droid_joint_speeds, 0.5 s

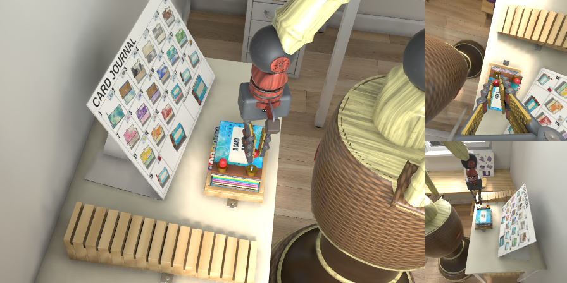R joints -39 -12 36 123 -1 32 96, 303 216 949, 1 -1 -100, 83 56 0, 14. Torso joints 217. Camera 99 953 1876, 24 -59 -77, -90 -43 5

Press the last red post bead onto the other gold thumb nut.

[-0.03, 0.01, 0.00, -0.01, 0.00, 0.00, 0.03, 1.00, 0.000]
